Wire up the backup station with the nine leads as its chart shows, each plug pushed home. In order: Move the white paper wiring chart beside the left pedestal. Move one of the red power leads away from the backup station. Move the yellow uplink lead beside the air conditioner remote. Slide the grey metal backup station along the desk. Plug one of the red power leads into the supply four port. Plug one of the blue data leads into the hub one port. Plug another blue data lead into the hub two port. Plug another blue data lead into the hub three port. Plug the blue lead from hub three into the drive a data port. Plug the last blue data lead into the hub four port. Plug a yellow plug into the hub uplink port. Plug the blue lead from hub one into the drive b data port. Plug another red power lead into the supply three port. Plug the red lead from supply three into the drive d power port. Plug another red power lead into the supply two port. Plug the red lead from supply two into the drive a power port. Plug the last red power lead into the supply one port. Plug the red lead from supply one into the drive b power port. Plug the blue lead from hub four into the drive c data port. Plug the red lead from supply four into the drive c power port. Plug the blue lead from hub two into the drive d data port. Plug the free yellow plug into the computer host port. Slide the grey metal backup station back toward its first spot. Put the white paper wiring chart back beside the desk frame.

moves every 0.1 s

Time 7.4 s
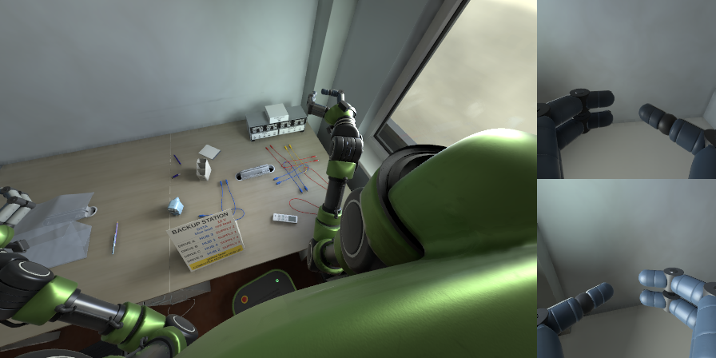C556 R541587395447487584415512448025t500479630i512520630m488520630e547657280 L347588297464487592408489463024t500521630i512480631m488480631e438657227 E474557

B553478466
B550480468
B545482471
B538484475
B531487480
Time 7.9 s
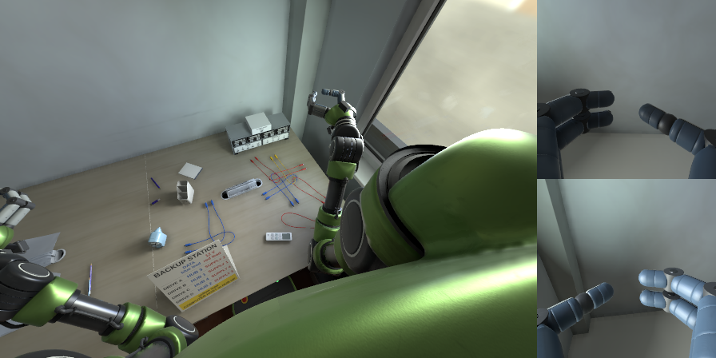C557 R541588394447487584415511448025t500479630i512520630m488520630e547657278 L347588296464487592408489463024t500521630i512480631m488480631e439657224 E474557

B523491486
B514495491
B506498496
hold
hold
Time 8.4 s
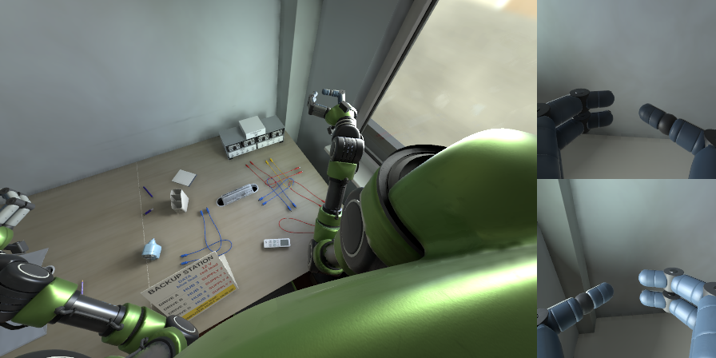C557 R541587394447487584415511448025t500479630i512520630m488520630e546657276 L348587296464487592408489463024t500521630i512480631m488480631e439657221 E474557

hold
hold
hold
hold
hold
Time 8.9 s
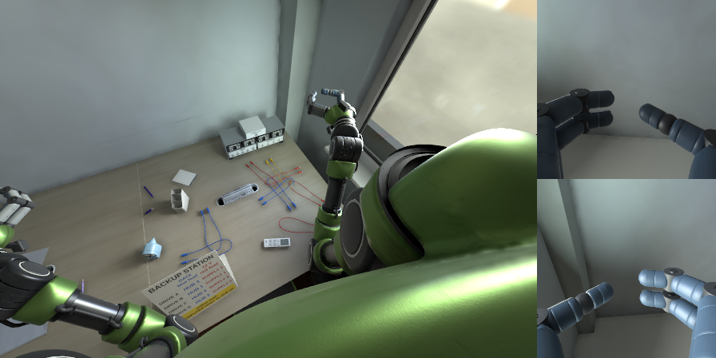C557 R540587395447487584415511448025t500479630i512520630m488520630e546657277 L347588297464487592408489463024t500521630i512480631m488480631e438657223 E474557

hold
hold
hold
hold
E502501
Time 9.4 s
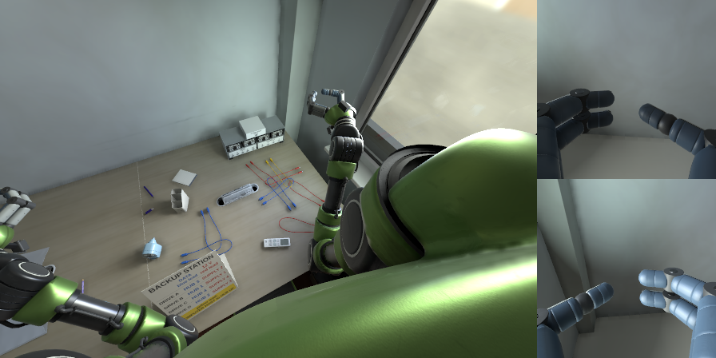C556 R541587395447487584415512448025t500479630i512520630m488520630e546657278 L347588297464487592408489463024t500521630i512480631m488480631e438657223 E474557

E517506
E539514
E556520
E553519
hold
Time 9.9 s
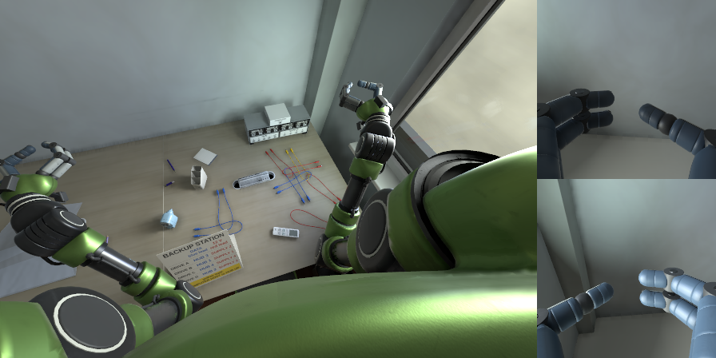C560 R571586385464487592407512465025t500479630i512520630m488520630e554655269 L362586326482487598402489481024t500521630i512480631m488480631e438655236 E485561

hold
hold
hold
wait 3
Lt500502501i500499501m500499501
Lt500511509i500490509m500490509
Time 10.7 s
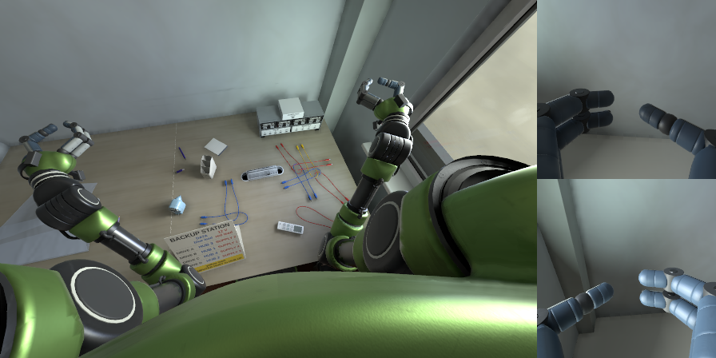C562 R579586382469487594405512471025t500479630i512520630m488520630e556655266 L368586334488487598402489486026t500522630i512479632m488479632e438655240 E488562

Lt500530517i500471517m500471517
Lt500542515i500456515m500456515
Lt500541507i500461507m500462507
Li500477500
Lt500513498i500487498m500487498
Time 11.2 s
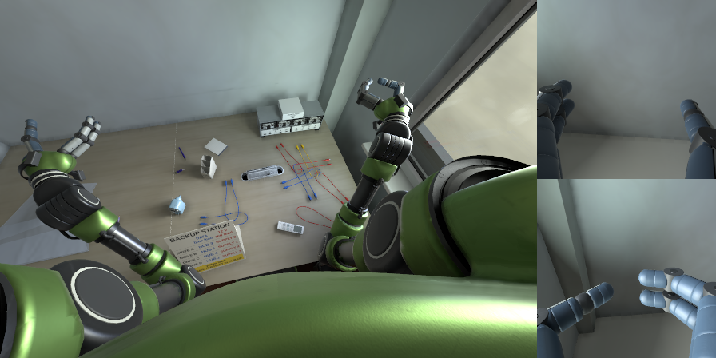C562 R579586382469487594405512471025t500479630i512520630m488520630e556655266 L368586334488487598402489486124t500573647i512431648m488432648e438655240 E488562

hold
hold
B500499497
B502493484
B504486469
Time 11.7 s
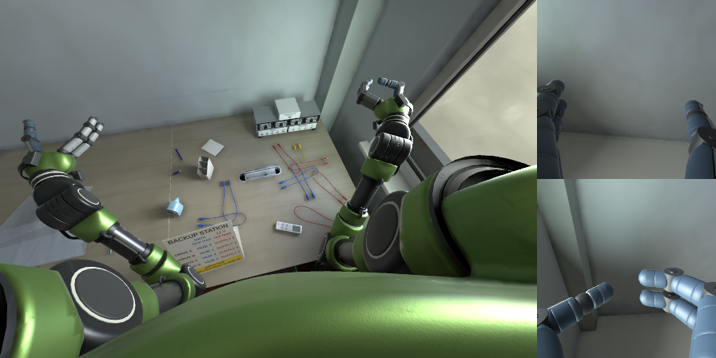C561 R579585382469486594405512471025t500479630i512520630m488520630e557655268 L368586334488487598402489486126t500575646i512426647m488426647e439655240 E488562

B504483461
B503485465
B502491479
hold
hold
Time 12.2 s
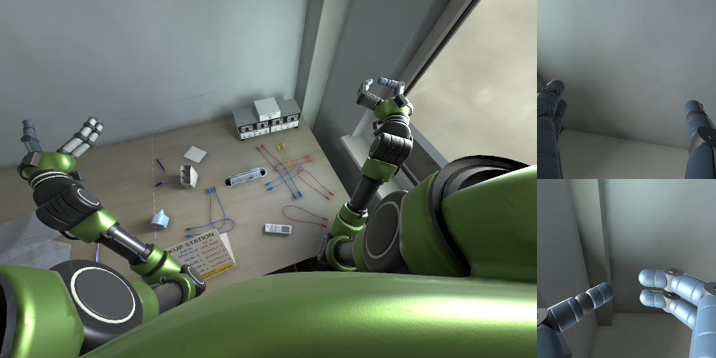C562 R578586381469487594405511471025t500479630i512520630m488520630e553655265 L367585334488487598402488486126t500575646i512426647m488426647e435655239 E488562

hold
hold
hold
hold
hold
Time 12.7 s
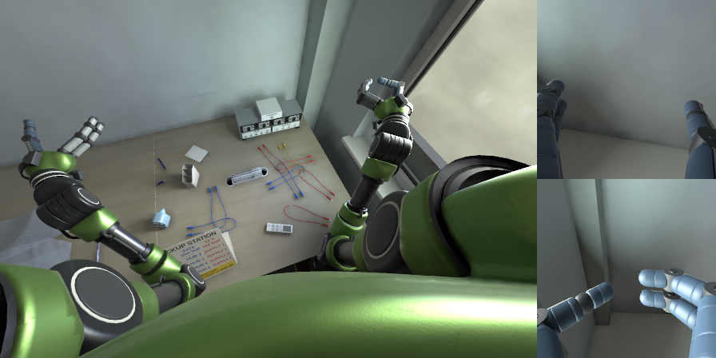C562 R579586382469487594405511471025t500479630i512520630m488520630e556655266 L368586334488487598402489486126t500575646i512426647m488426647e438655240 E488562

hold
hold
hold
hold
L501511498501499492500t500498500i500502500m500502500
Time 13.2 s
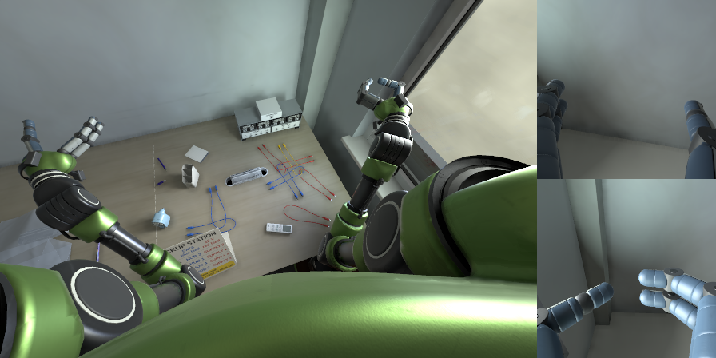C562 R579586382469487594405512471025t500479630i512520630m488520630e556655267 L368586334488487598402489486126t500575646i512426647m488426647e438655240 E488562

L503522497502497483500t500490500i500511500m500510500
L505531495504495474500t500488500i500512500m500512500
L506535493506492469500t500489499i500510499m500510499
L505536491509490466500t500490499i500510499m500510499
L504536490512488464500t500489500i500510500m500511500
